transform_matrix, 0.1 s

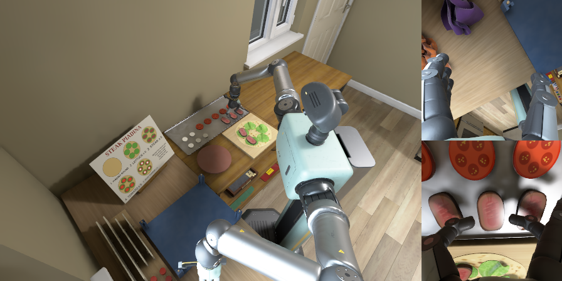R 253 -706 26, -1 -2 -100, -71 -70 2, 50, tips 0 -35 130, 23 100 131, 0 33 131, -23 95 135. L 451 367 296, 0 0 -100, 0 -100 0, 126, tips 0 76 145, 23 -74 147, 0 -74 147, -23 -74 147. Base. Camera 457 542 1216, -2 -64 -77, -100 3 1
right matrix: 0.704 -0.710 -0.013 0.253 -0.711 -0.703 -0.017 -0.706 0.003 0.021 -1.000 0.026; gripper: 0.050; thumb: 0.000 -0.035 0.130; index: 0.023 0.100 0.131; middle: 0.000 0.033 0.131; ring: -0.023 0.095 0.135
left matrix: 1.000 0.000 -0.002 0.451 0.000 -1.000 0.000 0.367 -0.002 0.000 -1.000 0.296; gripper: 0.126; thumb: 0.000 0.076 0.145; index: 0.023 -0.074 0.147; middle: 0.000 -0.074 0.147; ring: -0.023 -0.074 0.147
base: 0.000 0.000 0.000

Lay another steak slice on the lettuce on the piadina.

right matrix: 0.703 -0.711 -0.013 0.253 -0.711 -0.703 -0.017 -0.706 0.003 0.021 -1.000 0.022; index: 0.023 0.103 0.128; ring: -0.023 0.100 0.131
left matrix: 1.000 0.001 -0.001 0.450 0.001 -1.000 0.000 0.367 -0.001 0.000 -1.000 0.296
